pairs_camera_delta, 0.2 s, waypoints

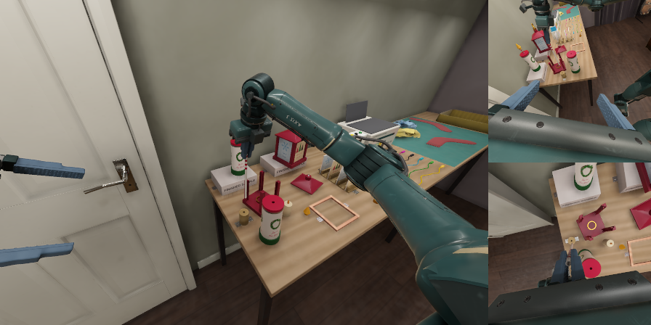R 7 -27 570, -12 68 72, 87 -27 41, 7. L -264 67 270, 67 18 72, 30 82 -49, 110. Base. Camera 615, 0 -84 -54

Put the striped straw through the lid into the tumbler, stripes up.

R: position x=+24 y=-25 z=-36 grip=-1 | L: position x=+0 y=+0 z=+0 rotation rx=+0.0 ry=+0.0 rz=+0.0 | base forward=+0 left=+0 turn_left=+0.0
